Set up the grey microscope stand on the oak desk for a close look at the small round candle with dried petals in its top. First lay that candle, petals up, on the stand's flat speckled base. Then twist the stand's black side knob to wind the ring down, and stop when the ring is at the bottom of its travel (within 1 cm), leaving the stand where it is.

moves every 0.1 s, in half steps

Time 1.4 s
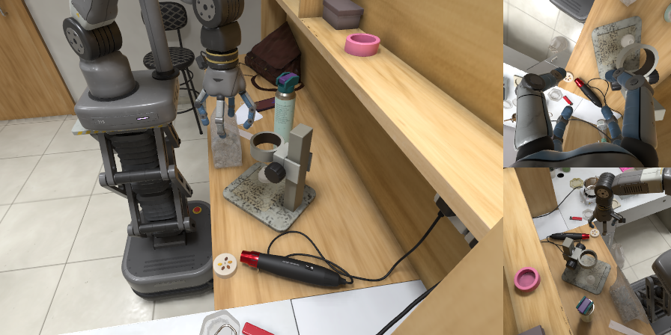C543 R481587383498600496599502485076t500453623i542500623m500542623r458500623e429509424

R489550416493516494500t500497500
R487550418493516494500
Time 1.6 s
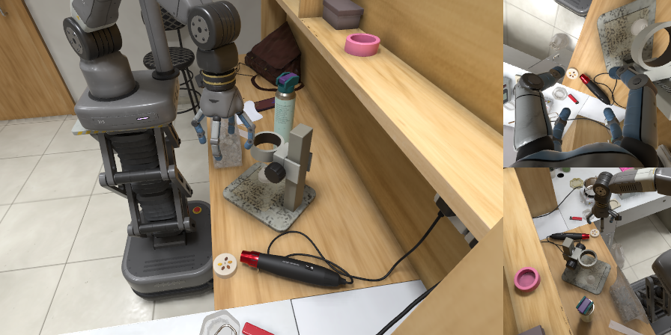C543 R480595371499600494597499477085t500450623i549500623m500549623r451500623e431514419

R487550418493514492500
R487552418491514492500
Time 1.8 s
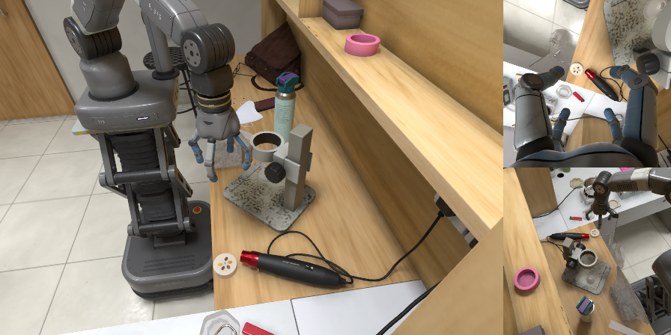C543 R479601362501600491596496472086t500450623i550500623m500550623r450500623e431519414

R484552419491514492500
R485546427491512492500
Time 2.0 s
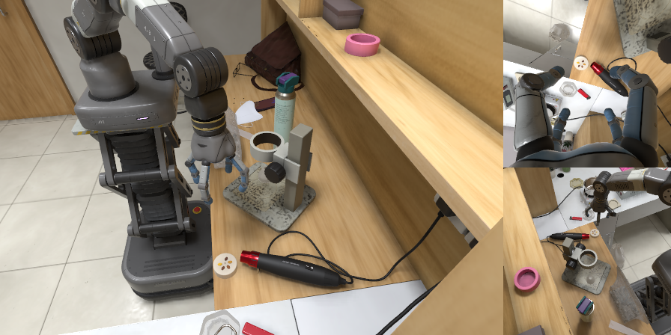C543 R477607353504599489594493467086t500450623i550500623m500550623r450500623e431524409

R486538440491510492500
R489526455493508494500
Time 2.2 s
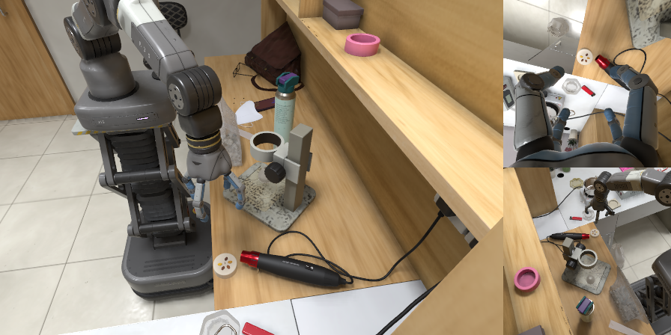C543 R476611347505599486593490464086t500450623i550500623m500550623r450500623e431529405

R492516472495506497500
R493508486
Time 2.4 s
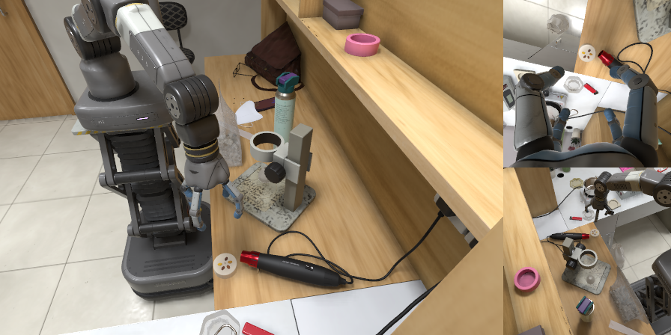C543 R475612344506599484592489463086t500450623i550500623m500550623r450500623e431531403

R497502495498500498500
hold
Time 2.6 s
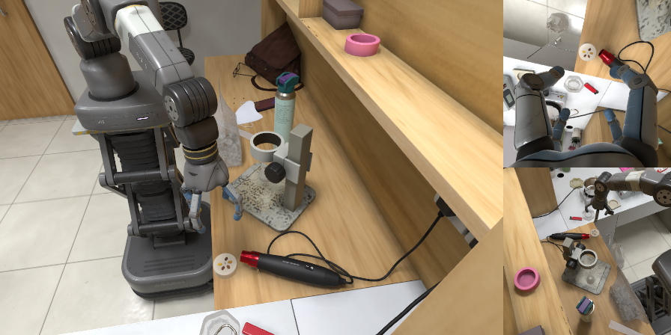C543 R475613343507598484592488463086t500450623i550500623m500550623r450500623e431532403

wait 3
R497496504
R495494505
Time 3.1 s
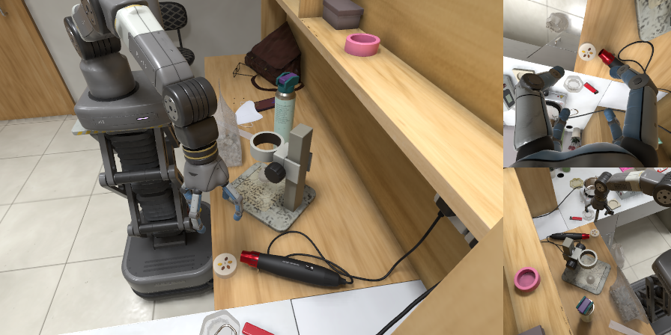C543 R475613343507598484592488463086t500450623i550500623m500550623r450500623e431531403

hold
hold
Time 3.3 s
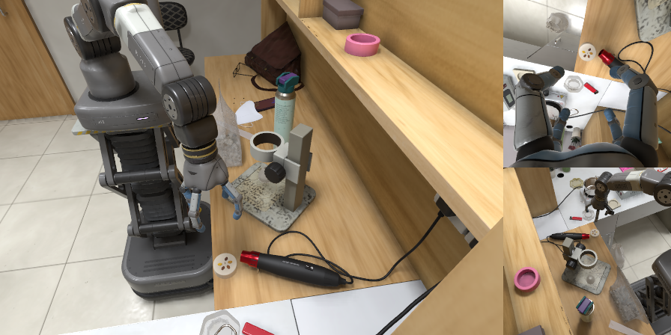C543 R475613344507598484592488463086t500450623i550500623m500550623r450500623e431531403

R498496502
hold
R498498502
R498504502e500510498
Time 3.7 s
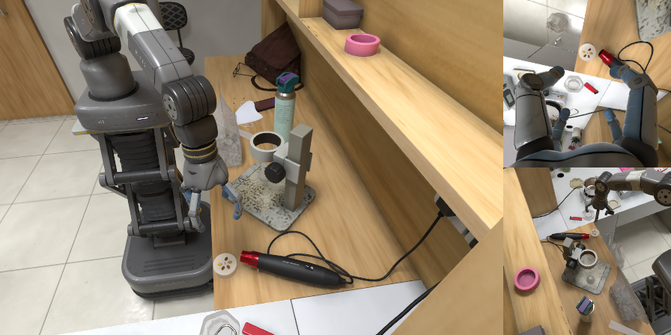C543 R475612344507598484592488463086t500450623i550500623m500550623r450500623e431531403

R498516502e500522500
R497532504e500538500
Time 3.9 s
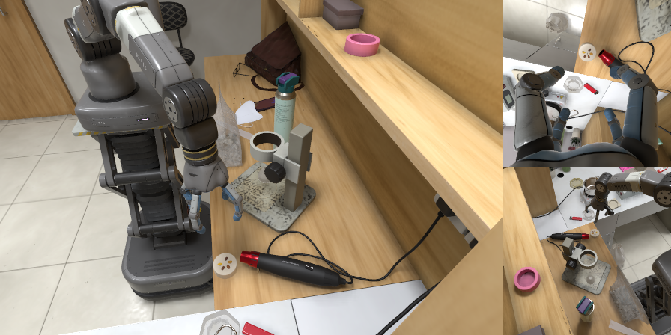C543 R475615344507598484592488463086t500450623i550500623m500550623r450500623e431533403

R497542504e500548500
R498548502e502552498
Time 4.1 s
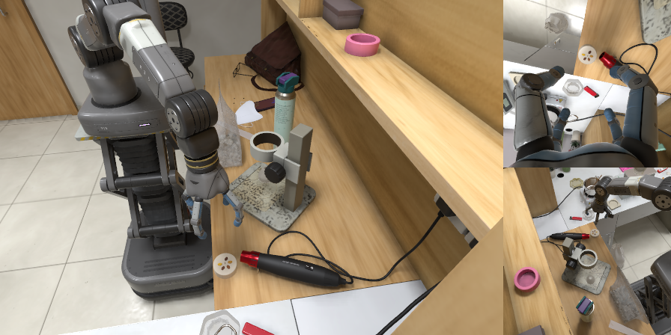C543 R475620344507598484592488463086t500450623i550500623m500550623r450500623e431538403

R498548502e502550498
R498544502e502548498
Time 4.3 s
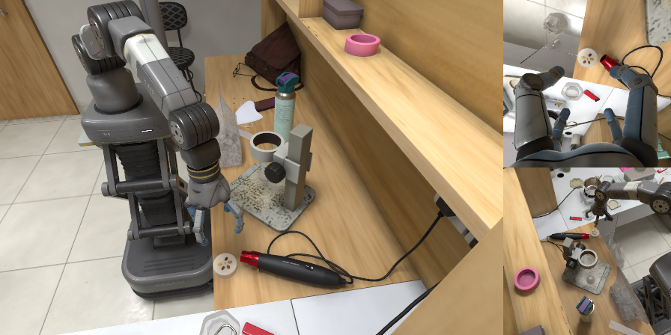C543 R475626344507598484592488463086t500450623i550500623m500550623r450500623e431544403

R498542502e502546498
R498536502e500542500
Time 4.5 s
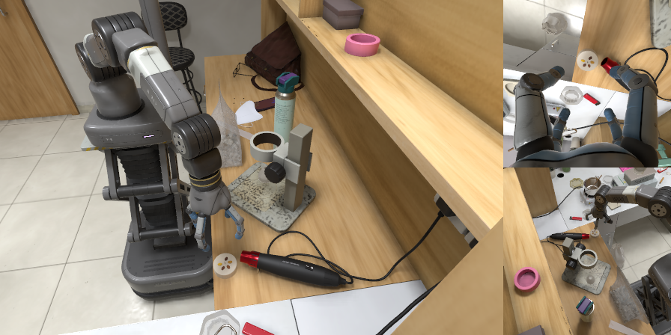C543 R475631344507598484592488463086t500450623i550500623m500550623r450500623e431549403

R498536502e500542500
R497538504e500544500
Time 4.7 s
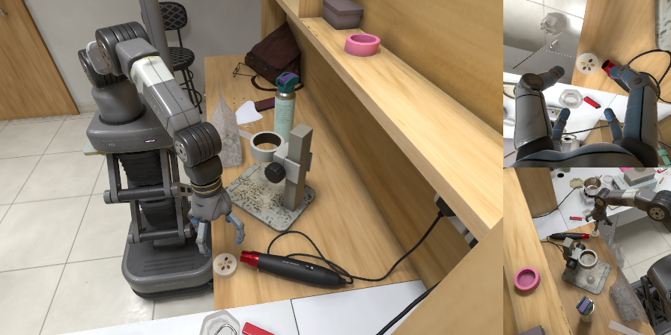C543 R475635344507598484592488463086t500450623i550500623m500550623r450500623e431553403

R498542502e500546500
R498540502e500546498
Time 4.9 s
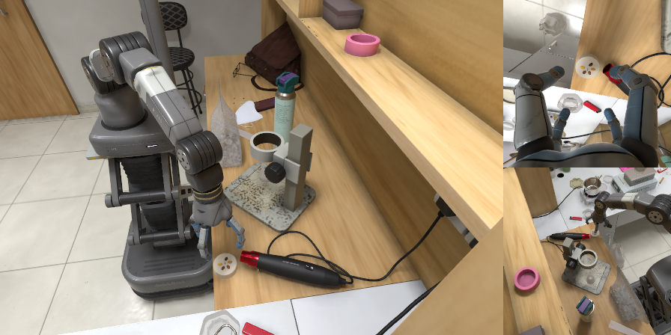C543 R475640344507598484592488463086t500450623i550500623m500550623r450500623e431558403

R498538502e500544500
R498530502e500540500
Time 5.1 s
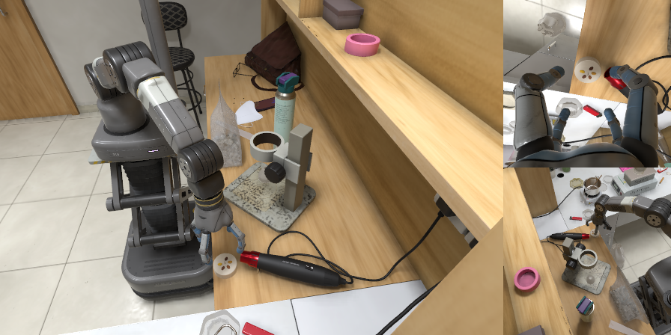C543 R475645344507598484592488463086t500450623i550500623m500550623r450500623e431563403

R498518502e500528502
hold
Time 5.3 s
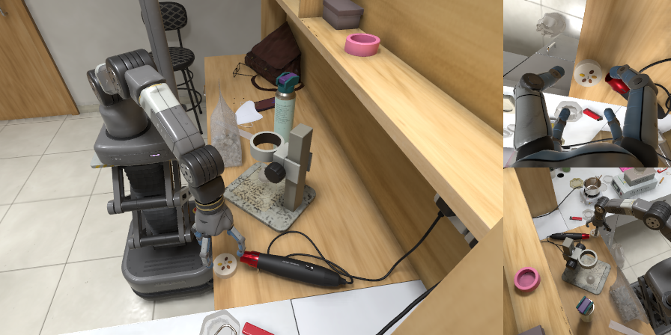C543 R475648344507598484592488463086t500450623i550500623m500550623r450500623e431566403

hold
hold
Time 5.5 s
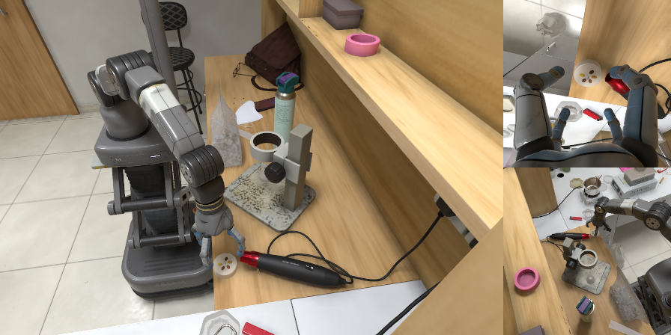C543 R475647344507598484592488463086t500450623i550500623m500550623r450500623e430566403

hold
hold
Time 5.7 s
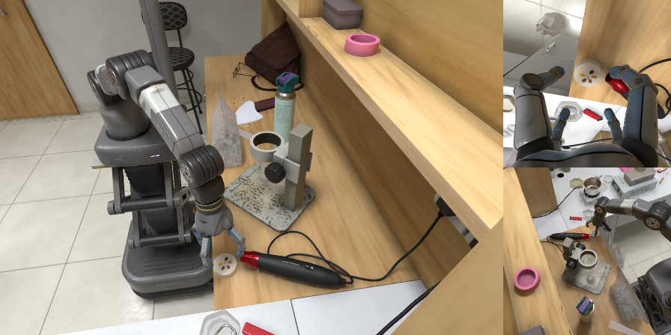C543 R475648344507598484592488463086t500450623i550500623m500550623r450500623e431566403

R500508502t500506500i495500500m500495500r505500500
R500520500
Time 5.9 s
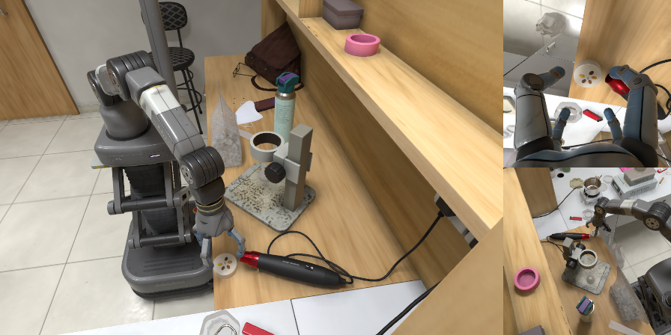C543 R475649344507598484592488463082t500453623i548500623m500548623r452500623e431566403

R500536498t500501500i499500500m500499500r501500500
R503546496t500509499i487500499m500487499r513500499
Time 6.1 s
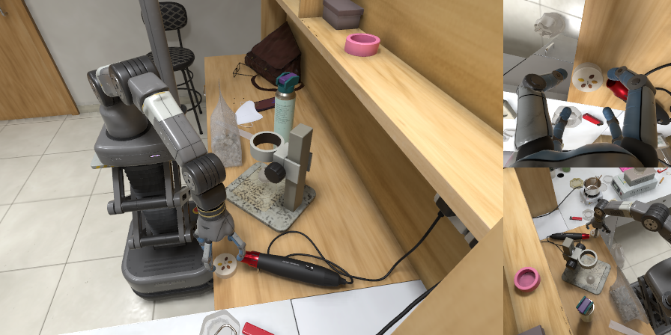C543 R475654343507598484592488463079t500454623i546500623m500546623r454500623e431569402

R503548496t500501500i499500500m500499500r501500500
R503542496t500510499i487500499m500487499r513500499
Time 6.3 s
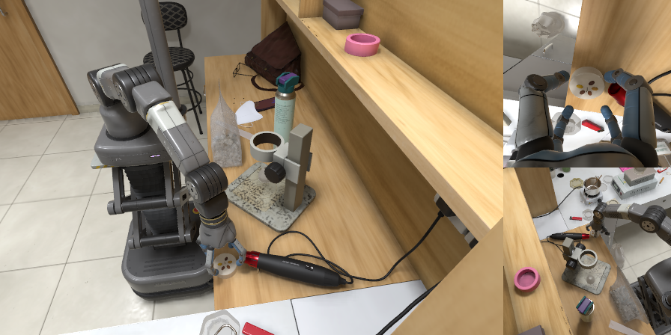C543 R476659343507599484592488463069t500458623i541500623m500541623r459500623e432573401

R501534496t500497500i504500500m500503500r497500500
R500526498
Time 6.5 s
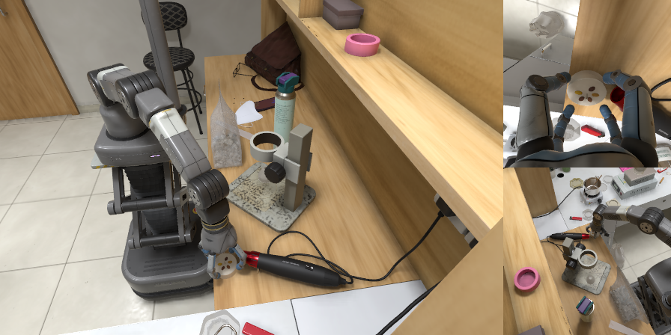C543 R476663342507598484592488463066t500460623i539500623m500539623r461500623e433576400

R500518498
R498510500i503500500m500504500r496500500
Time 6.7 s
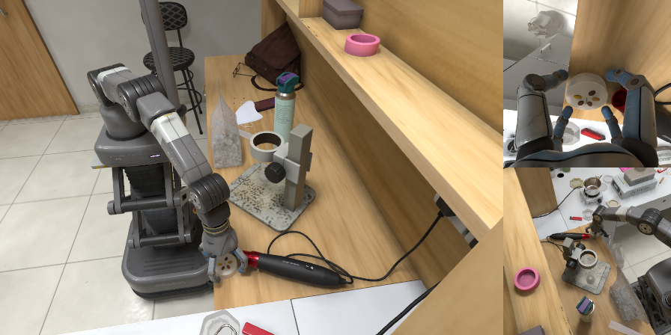C543 R476665342507598484592488463073t500456623i544500623m500543623r457500623e433578400

R498502502
hold
hold
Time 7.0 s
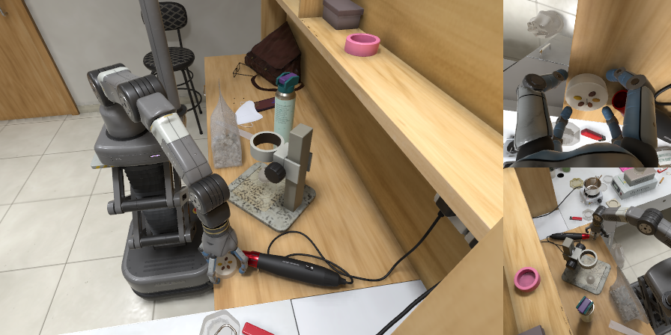C543 R476665342507598484592488463075t500456623i544500623m500544623r456500623e433579400

Rt500505500i495500500m500495500r505500500
hold
Rt500505500
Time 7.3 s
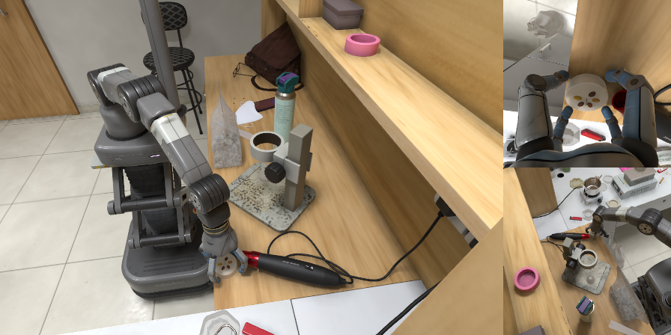C543 R476665342507598484592488463071t500458623i542500623m500543623r457500623e433579400

Rt500505500i495500500m500495500r505500500
Rt500505500i495500500m500495500r505500500
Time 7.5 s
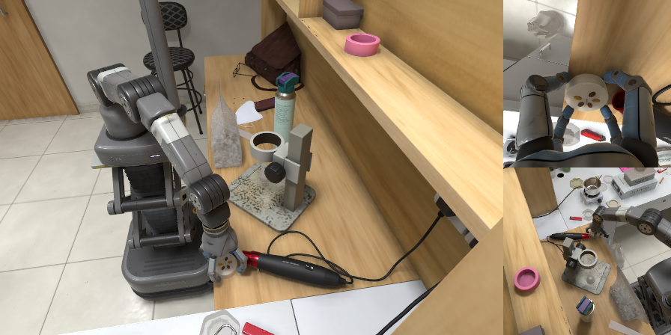C543 R476665342507598484592488463065t500461623i539500623m500539623r461500623e433579400

Rt500505500i495500500m500495500r505500500
Rt500505500i495500500m500495500r505500500
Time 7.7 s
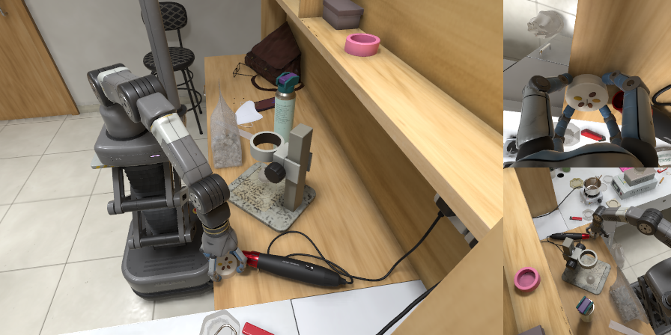C543 R476665342507598484592488463059t500464623i536500623m500536623r464500623e433579400

Rt500505500i495500500m500495500r505500500
Rt500501500i499500500m500499500r501500500
Rt500504499i493500499m500493499r506500499
Rt500509497i487500496m500487496r513500496
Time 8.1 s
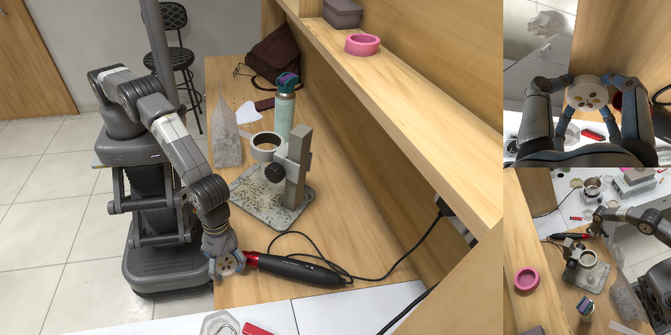C543 R476665342507598484592488463056t500465623i535500623m500535623r465500623e433579400

Rt500512496i482500494m500482494r518500494
Ri483500495m500483495r517500495
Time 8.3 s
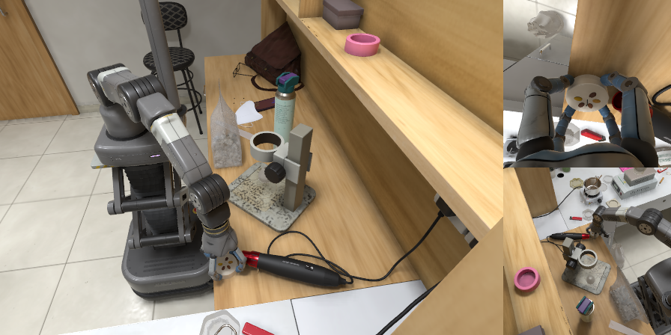C543 R476665342507598484592488463054t500467623i534500623m500534623r466500623e433579400

hold
hold
R498488502
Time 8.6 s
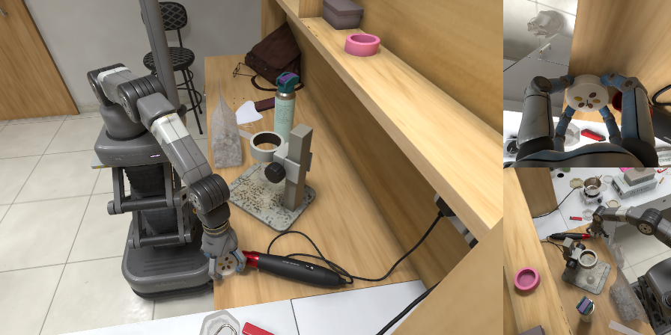C543 R476665342507598484592488463054t500467623i534500623m500534623r467500623e433579400

R497478504
R492464507500496500500
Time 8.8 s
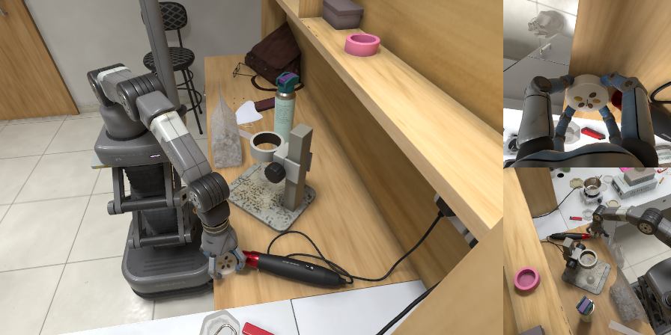C543 R476664342507598484592488463054t500467623i534500623m500534623r467500623e433577400

R490452510500490502500
R484452519498476502500
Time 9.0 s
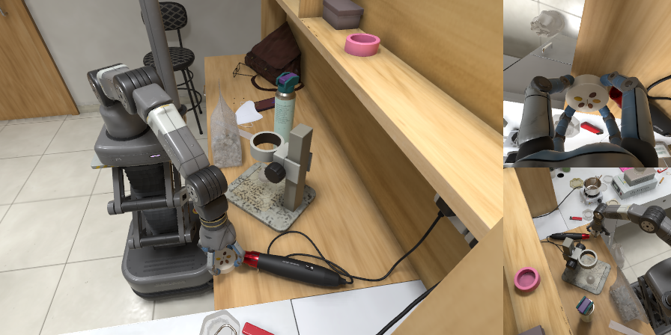C543 R475658343507599484593488466054t500467623i534500623m500534623r467500623e432573401

R481460533498464502500
R487474550500456502500
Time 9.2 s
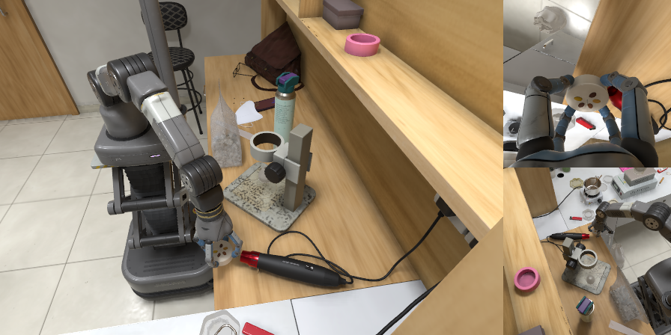C543 R474655345508598484596488476054t500467623i534500623m500534623r467500623e430566403

R500488567500454500500
R513496582502456500500
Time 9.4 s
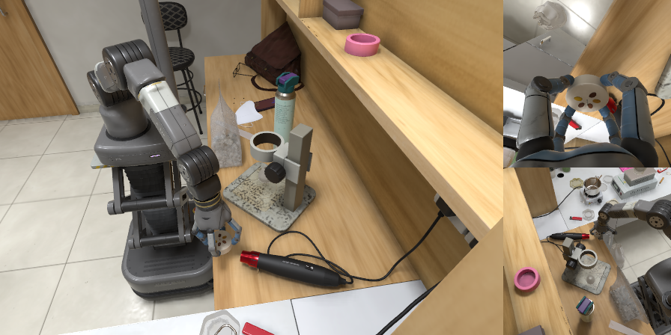C543 R474653353511598486599488497054t500467623i534500623m500534623r467500623e430560406

R521500594504456501500
R523502597504458501500
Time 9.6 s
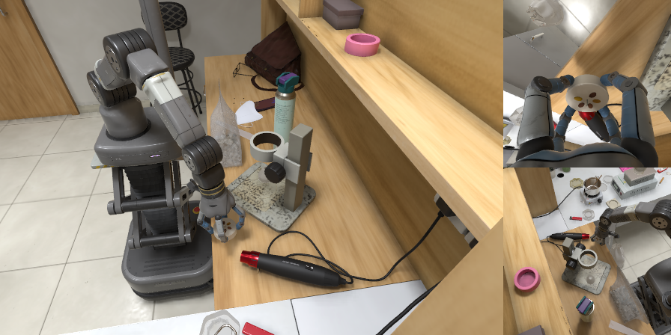C543 R476653363513599489598489514054t500467623i534500623m500534623r467500623e431556411

R521502596504460501500
R518504598502458500500
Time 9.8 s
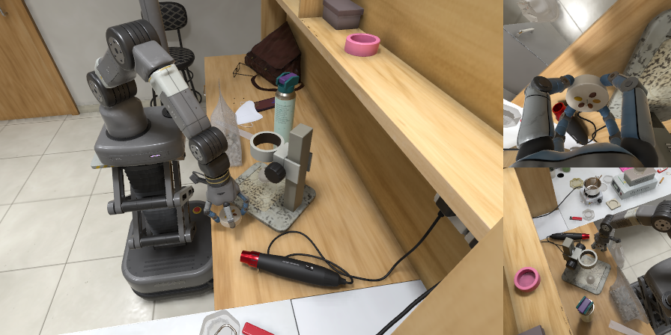C543 R479654374514599492595489529054t500467623i534500623m500534623r467500623e432553415

R516506597502456498500
R515510593500458498500
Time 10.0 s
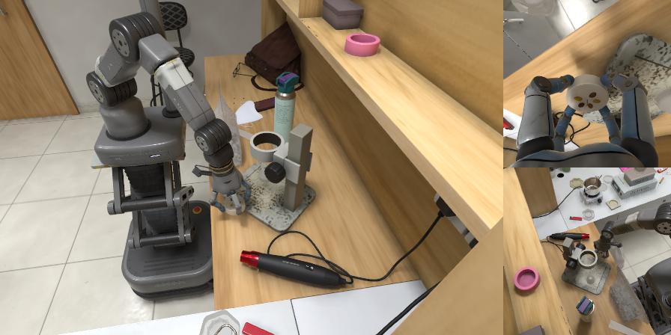C543 R481655385515599495589489544054t500467623i534500623m500534623r467500623e433551419

R515514585500462498500
R514514568500468498500
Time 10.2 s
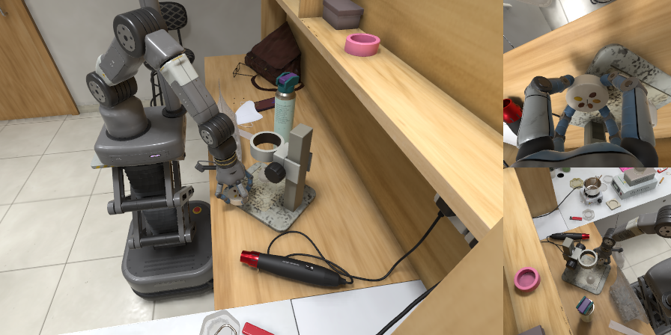C543 R484656394516599497581488557054t500467623i534500623m500534623r467500623e435550423

R512512550500476498500
R509508535500486500500
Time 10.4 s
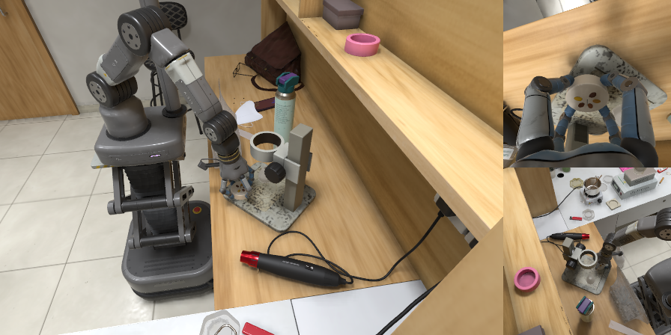C543 R485658399517599498577488563054t500467623i534500623m500534623r467500623e436550425

R504504521500492500500
R502500511
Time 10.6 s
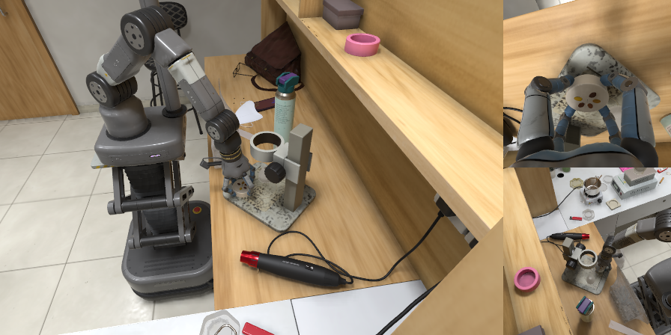C543 R486659402517599499573488567054t500467623i534500623m500534623r467500623e437550426

hold
hold
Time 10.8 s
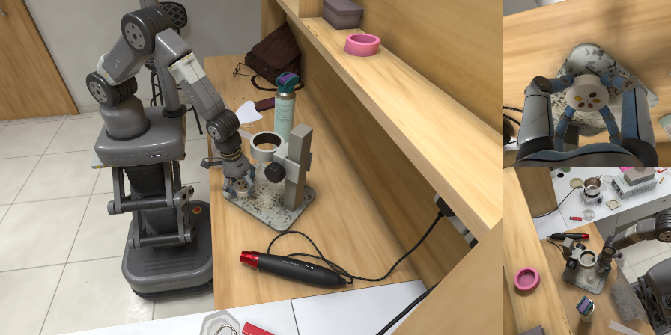C543 R486659403517599499573488567054t500467623i534500623m500534623r467500623e437551426

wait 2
R498498502
R498502502
